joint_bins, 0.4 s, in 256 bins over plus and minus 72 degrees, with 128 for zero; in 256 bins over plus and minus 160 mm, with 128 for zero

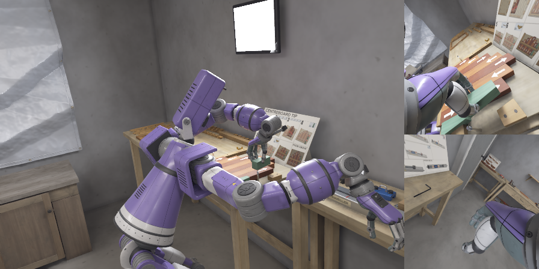R joints 127 98 -77 76 53 -87 57, 330 -744 126, 0 0 -100, 10 -99 0, 46, tips 15 16 125, 20 77 125, 4 77 125, -13 78 122. L joints 148 -8 -107 75 114 -116 168, 460 -44 126, 0 0 -100, 7 -100 0, 27, tips 15 -26 124, 20 -68 125, 4 -68 125, -13 -69 122. Torso joints 350. Base. Camera -437 -1193 703, 45 85 -28, 87 -49 -10

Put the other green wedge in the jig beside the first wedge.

128 128 128 128 128 128 128 121 128 128 128 128 128 128 128 128 128 128 128 128 120 127 129 128 123 129 132 34 128 128 128 128 128 128 128 128 128 128 128 128 129 128 128 128
